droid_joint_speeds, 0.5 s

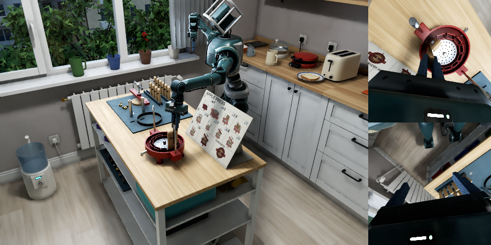R joints 127 48 -82 131 -47 99 -92, 249 -151 360, -1 0 -100, -1 100 0, 110. L joints 100 79 -95 41 -96 84 21, 367 764 200, 9 15 -98, 86 -50 0, 11. Torso joints 378. Base. Camera 315 2151 1000, 0 -87 -49, -100 0 -1

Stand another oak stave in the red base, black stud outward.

[0.00, 0.00, 0.00, 0.00, 0.00, 0.00, 0.00, 0.00, -0.08, 0.02, -0.02, 0.06, 0.03, -0.08, 0.04, 1.00, 0.000, 0.000, 0.000, 0.000]
